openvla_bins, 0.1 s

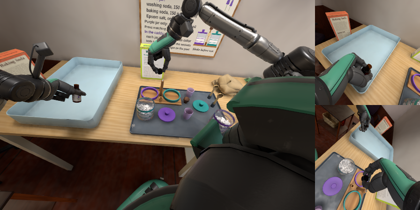R 9 -153 472, 7 63 77, -99 -4 12, 14, tips 15 30 124, 24 59 126, 6 60 125, -10 43 56, -22 42 51. L -308 -46 447, 40 24 88, 80 37 -47, 0, tips 18 -38 122, 18 -52 122, 6 -46 61, -10 -43 55, -22 -42 51. Base. Head -42 42. Camera 494, 8 -67 -73

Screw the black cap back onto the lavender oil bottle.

120 140 136 126 112 109 2 128 128 128 128 128 128 128 128 128 128 128 128 128 128 128 143 131 131 146 116 115 0 128 128 128 128 128 128 128 128 128 128 128 128 128 128 128 128 128 128 128 128
